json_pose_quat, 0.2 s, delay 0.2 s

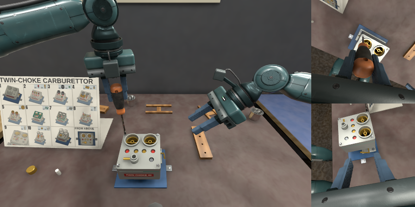R 415 -118 219, 1 72 -70, 100 0 1, 43. L 453 108 294, 0 0 -100, 26 -97 0, 31. Base. Head 0 37. Camera 116 0 519, 80 0 -60, 0 -100 0
{"right": {"position": [0.415, -0.118, 0.219], "rotation": [0.272, -0.650, -0.653, -0.278], "gripper": 0.043}, "left": {"position": [0.453, 0.108, 0.294], "rotation": [0.001, 0.992, 0.130, 0.001], "gripper": 0.031}, "base": [0.000, 0.000, 0.000], "head": [-0.002, 0.646]}

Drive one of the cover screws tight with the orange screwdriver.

{"left": {"position": [0.454, 0.106, 0.291], "rotation": [0.000, 0.937, -0.350, 0.001], "gripper": 0.000}}
